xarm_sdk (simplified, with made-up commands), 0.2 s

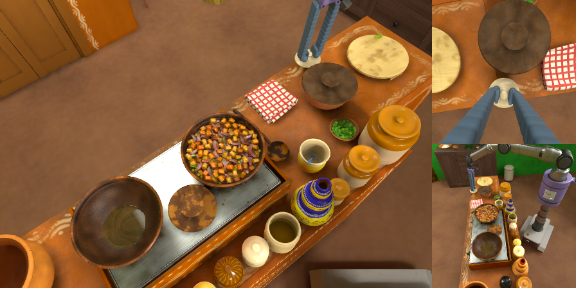R 352 -956 97, 3 -9 -100, 94 35 0, 26. Camera 651 -5 1044, 7 -49 -87, -100 -1 -7
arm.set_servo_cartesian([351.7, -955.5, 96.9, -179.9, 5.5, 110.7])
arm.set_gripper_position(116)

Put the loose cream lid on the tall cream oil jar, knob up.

arm.set_servo_cartesian([351.5, -954.8, 99.6, -180.0, 5.7, 110.6])
arm.set_gripper_position(99)
